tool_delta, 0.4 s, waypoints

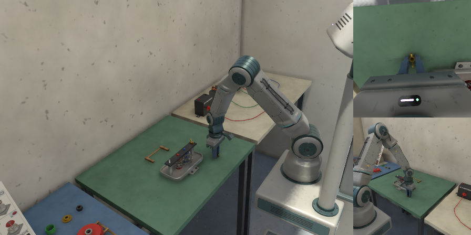R 133 955 1235, 0 100 0, -59 0 -81, 17. Base. Camera 970, -4 50 86, 100 7 0

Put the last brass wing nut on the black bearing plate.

R499502487500500500483 B500500500
